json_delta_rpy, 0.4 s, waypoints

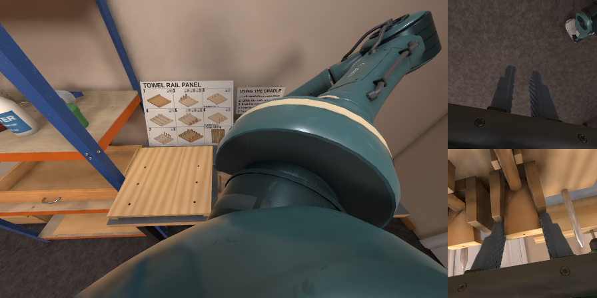R 36 -567 93, -56 -33 -76, 50 -87 0, 44. L 288 418 167, -1 1 -100, -71 -70 0, 20. Base. Head -62 45. Camera 67 -72 532, 33 -62 -71, -88 -47 0

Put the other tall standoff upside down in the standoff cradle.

{"right": {"position": {"x": 2.6, "y": 1.4, "z": 0.2}, "rotation": {"roll": 0.8, "pitch": -1.3, "yaw": -0.1}, "grip": 0.31}, "left": {"position": {"x": 0.0, "y": 0.2, "z": -0.1}}, "base": {"forward": -0.3, "left": 0.1, "turn_left": 0.0}}
